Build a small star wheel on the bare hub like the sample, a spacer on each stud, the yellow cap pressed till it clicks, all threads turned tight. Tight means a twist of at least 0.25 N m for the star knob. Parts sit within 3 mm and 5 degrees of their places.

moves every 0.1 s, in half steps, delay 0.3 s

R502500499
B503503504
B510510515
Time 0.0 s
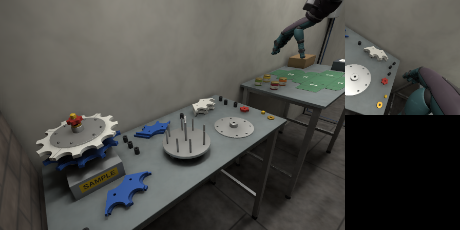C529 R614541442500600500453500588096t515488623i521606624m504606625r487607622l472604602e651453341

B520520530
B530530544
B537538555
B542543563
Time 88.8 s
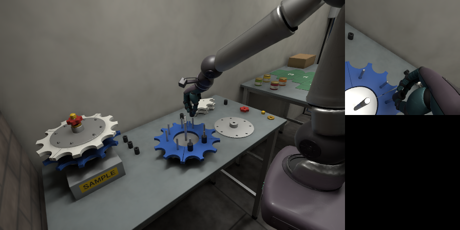C529 R514589425500600500453500588014t515533624i523562625m506562625r490543556l478542551e585488354

R504540498
R502558499
R502568499e468510542
R502568499
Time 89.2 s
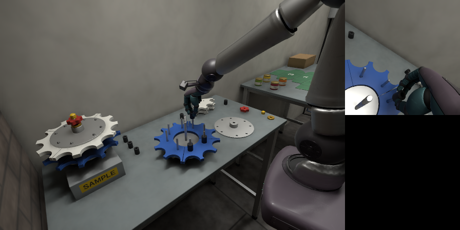C529 R515592424500600500453500588014t515533624i523562625m506562625r490543556l478542551e585488354

R502552499
R501532497
hold
R502504499
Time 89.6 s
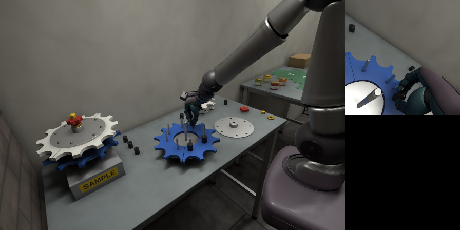C529 R515602424500600500453500588014t515533624i523562625m506562625r490543556l478542551e580489360

Ri500495498m500493497
hold
Rt501509498m500495498
R502496499t500503499i499499500m500498499
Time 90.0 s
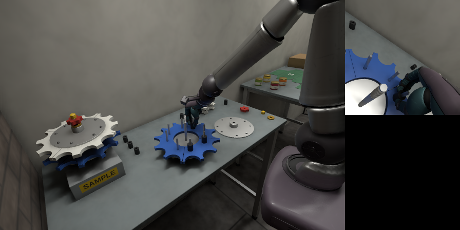C529 R515605424500600500453500588014t515533624i523562625m506562625r490543556l478542551e578490362

Rt500499500i499502501m500501501
Rt500497500i499504501m500503501
R502492499t500495500i500505500m500505500
R502476499t500493500i500507500m500507499r500499504l501498503
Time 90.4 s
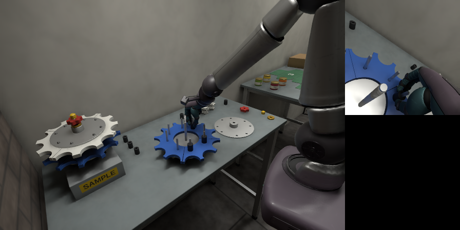C529 R515605424500600500453500588015t515532624i524562625m506563625r490543556l478542551e578490362

R501454502i500504500l500499503
R502422504i500502500m500503500r500498507l500499504
R500404509r500499503l500499502
R494426535r500500502l501498504
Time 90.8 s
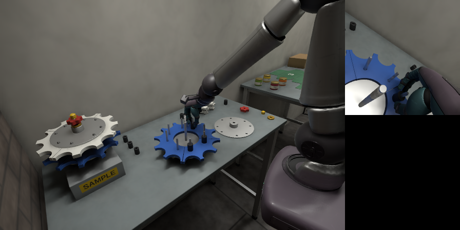C529 R514603424500600500453500588028t514526624i523569625m506569625r490542558l478541552e578490361

R488466566m500499500r500500502
R481512595l501499503
R478540610r500500502
R477556615r500500502l500500502
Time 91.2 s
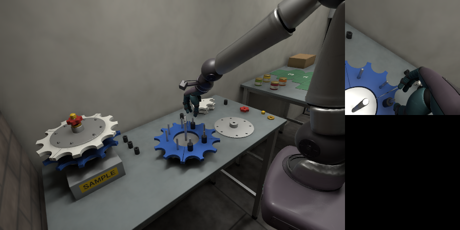C529 R514591427500600501453499588031t514524624i523569625m506570625r490541562l478539557e585488356

R478560617r500500502
R478562617
R479562616
R478556617
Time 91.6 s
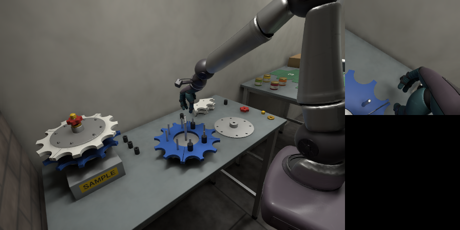C529 R510596444500600500453500588031t514524624i523569625m506570625r490541565l479539559e579492370

R478550614
R480536600
R485524581
R491512550
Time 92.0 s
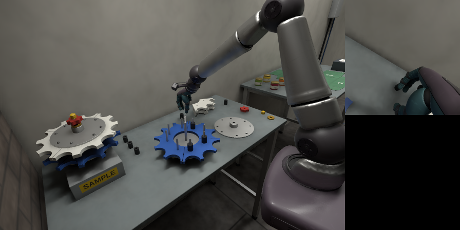C529 R506606463500600500453500588031t514524624i523569625m506570625r490541566l478539560e572501387

hold
hold
hold
hold
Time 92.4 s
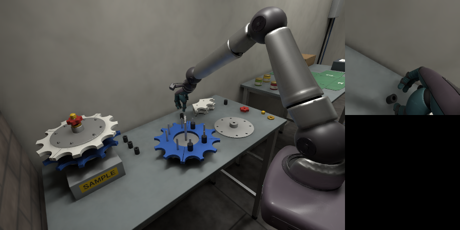C529 R503610476500600500453500588031t514524624i523569625m506570625r490541566l478539560e570509398

R501518497
R500536496
R500552496e482522517
R500552496e482522517
R501540497e485518515
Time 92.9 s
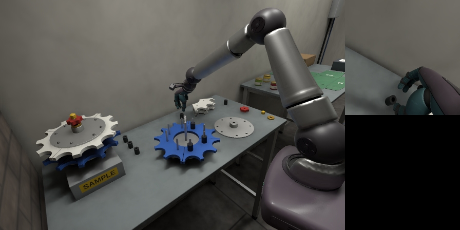C529 R503611476500600500453500588031t514524624i523569625m506570625r490541566l478539560e570510399

R501526497t501505500i500495500m500494500e487512509
R502512499t501502500i500498500m500499500e493506504
R502504499t501506499i500497499m500497499r500500499l501501499e496504502
Rt500503500i500495500m500495500r500499500l501500500e498502501
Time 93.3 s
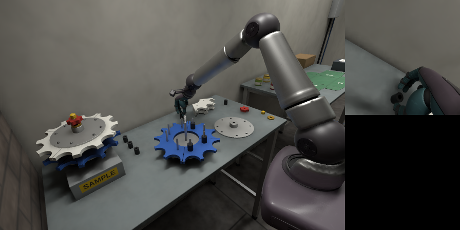C529 R503619476500600500453500588031t514524624i523569625m506570625r490541566l478539560e567513401

Ri500496500m500495500
Rt500502501m500496501r500500501
Rt500503500i500496500m500496500
Rt500501500m500499500
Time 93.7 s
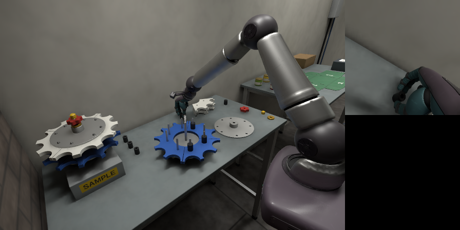C529 R503621476500600500453500588021t515529624i523565625m506565625r490541565l479539559e566514402

Rt500504499i500499500m500497499r500500499l500500499
Rt501509498i500498499m500496498r500500497l500500498
Rt501512496i499497498m500495497l501500497
Rt501511497r500500497
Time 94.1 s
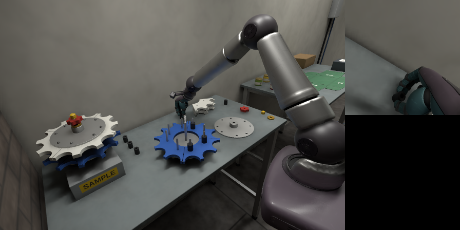C529 R503621476500600500453500588017t515529624i523561625m506561626r490540566l479539560e566514402

Rt500511497i499494499m499493498r500500497l501500497
Rm499492498r500500497
R502498499r500500497l500500498
Rm500493497r500500497l500500498
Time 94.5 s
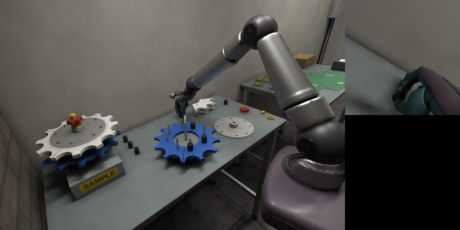C529 R503621476500600500453500588015t516532624i523561625m507561625r490540563l479539557e566514402

hold
Rt500512497m500494497r500501497l500501498
hold
hold
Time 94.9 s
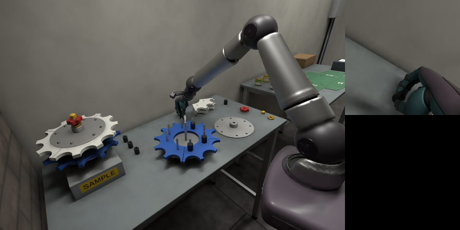C529 R503620476500600500453500588014t515531624i523560625m506560626r490540560l479539554e566514402

R502478499r500501499l500501499
R502456495
R501424481
R502402462r499501499l500501499
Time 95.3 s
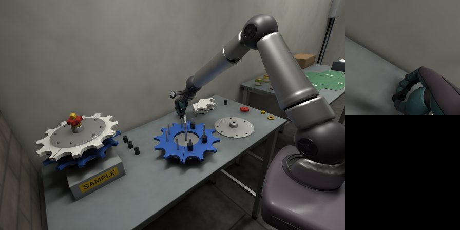C529 R503620476500600500453500588014t515531624i523560625m506560625r490541557l479540552e566514402

R500398434
R499402411
R499418394499498498500
R498430385t501513496i499495498r500501500
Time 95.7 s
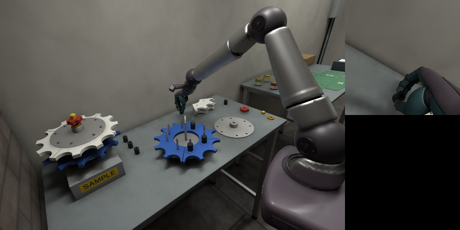C529 R503609473499600500453499588014t515531624i523560626m506560625r490542556l478541551e570509398

R499442377m500493497
R499450373t501515495i499494497m500492497
R500460370t501516494i499493497
R499468373t501516495
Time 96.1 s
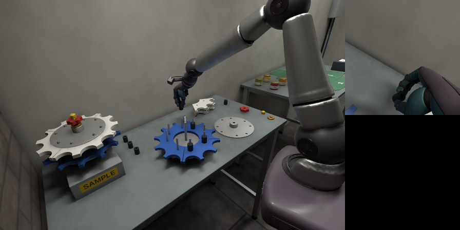C529 R503596456500600500453500588014t515531624i523560625m506560625r490542556l478542551e574499384

R498482389m499491496
R500492413
R501498444
Rt500511497i499495499m500494498
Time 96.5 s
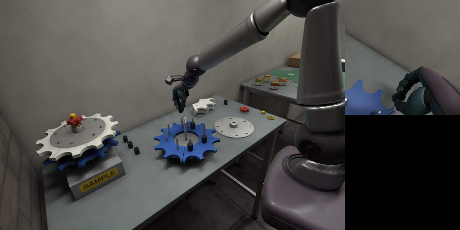C529 R502590436500600501452500588014t515532624i524560625m507561626r490543556l478542551e577492368

hold
hold
Rm500493497
hold
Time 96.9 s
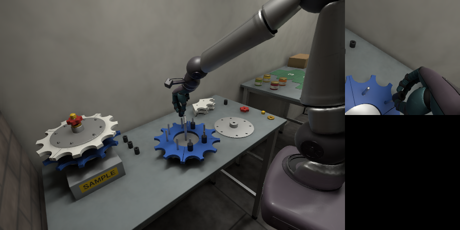C529 R502589427500600500453500588014t515531624i523561625m506561626r490543556l478542551e579490361

R503504501
R504510498
R504520498
R504528498501500502500
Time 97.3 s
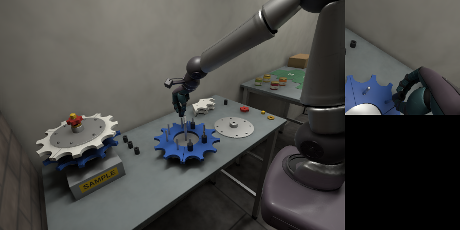C529 R502589427500600500453500588014t515531624i523560625m507561626r490543556l478542551e579490361

R502540499
R502556499
R503566501e468514529
R502566499
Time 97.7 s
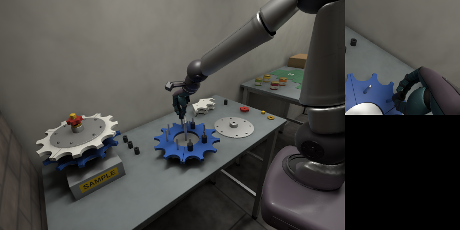C529 R502593427500600500453500588014t515531624i523560625m507561626r490543556l478542551e578490362

R502550499
R504530498
hold
hold
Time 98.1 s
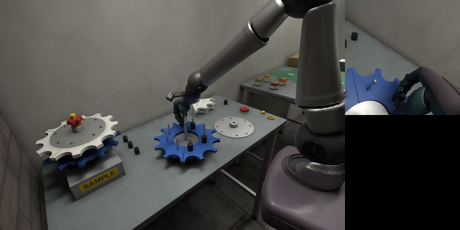C529 R502603427500600500453500588014t515531624i523560625m507561626r490543556l478542551e573492366

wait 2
R502498499t500506499i500498500m500497499
R502496499t500501500i500500501m500500501
Rt500498500i500502500m500502500
R503494501t500496500i500504500m500504500
R503472501t500493500i500509499m500509499r500499502l500499501
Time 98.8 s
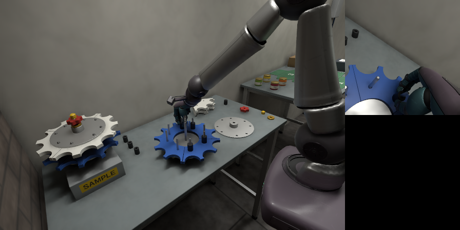C529 R502605427500600500453499588015t515531624i523560625m507561625r490543556l478542551e571493367

R505448504r500498504l501497503
R520428521t500497500i500505500r500499503l501498505
R539428542m500501500r500499506
R564454572l500500502
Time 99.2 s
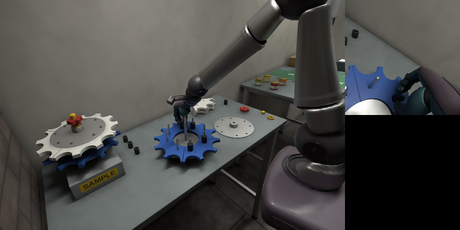C529 R502604427500600500453500588023t515527624i524565626m507565626r490543556l478541551e572493367

R583486593r500499505l500500502
R595512607r500500502
R599522614r500500502l501500502
R601524613
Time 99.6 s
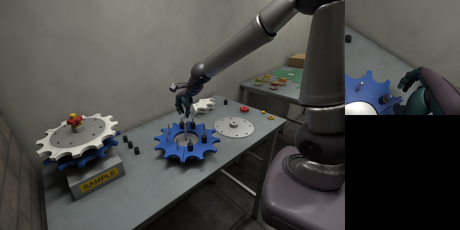C529 R507594432500600501453499588032t515523624i524570626m507570625r490541563l479539556e579491364

R602526615l500500502e552526579
R601524613l500500502e562532580
R602526615e569538583
R603526612e571544580
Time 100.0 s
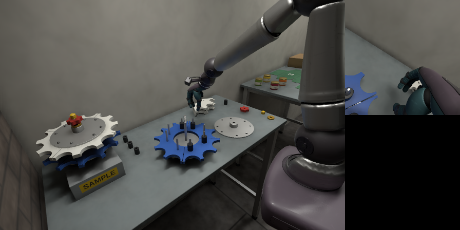C529 R522596450500600500453500588031t515523624i524570626m507570625r490540565l479539558e584492373

R603526612e575550578
R602526611e577558574
R601524613e576564572
R601524613e575570571
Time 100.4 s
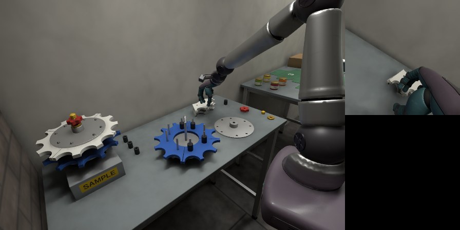C529 R537601468500600500452500588031t515523624i524570626m507570625r490540566l479539560e594498386

R601524613e572576568
R600526612500502500500e568582565
R598526608
R586524594
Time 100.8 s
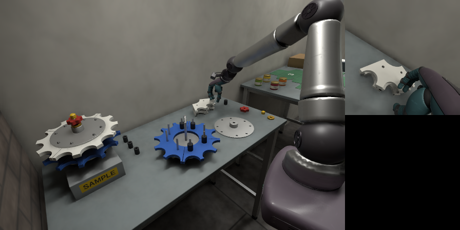C529 R553605487500600500452500588031t515523624i524570626m507570625r490540566l479539560e607508398

R570518573
R543510545
hold
R508500507
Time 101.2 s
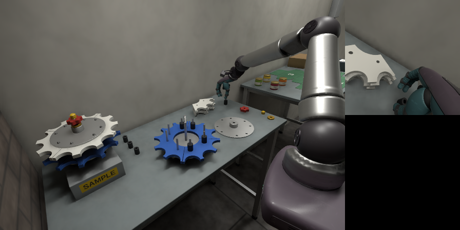C529 R569609505500600499453500588031t515523624i524570626m507570625r490540566l479539560e617521408

hold
hold
hold
hold
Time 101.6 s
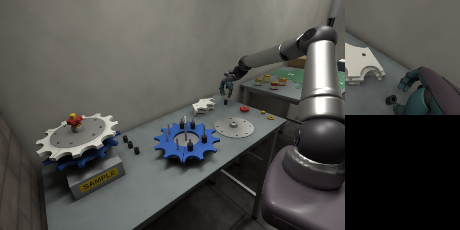C529 R574611511499600500453500588031t515523624i524570626m507570625r490540566l479539560e619526411

hold
R498498496
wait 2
R499516494
R498534492
R498550492
